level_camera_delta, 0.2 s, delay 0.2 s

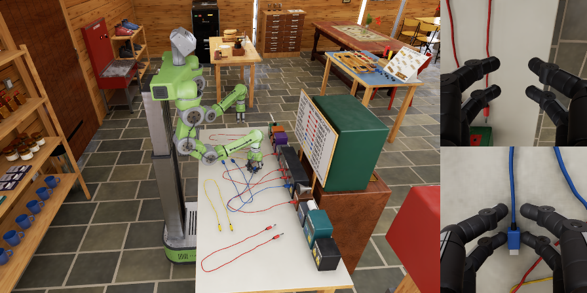R 188 1099 1300, -1 100 -2, -94 0 34, 12, tips 19 -13 147, 18 15 146, -18 16 147, -18 -16 147. L 127 1015 1783, 0 100 0, -5 0 100, 30, tips 18 23 147, 18 -23 147, -18 -23 147, -18 23 147. Base. Camera 1918, -1 57 82, 100 3 0

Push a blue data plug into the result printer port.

R500503500500500500488t500508500i500493500m500499500r500501500 L500500500500500500501t500500501i500500500m500500500r500500500 B500500500
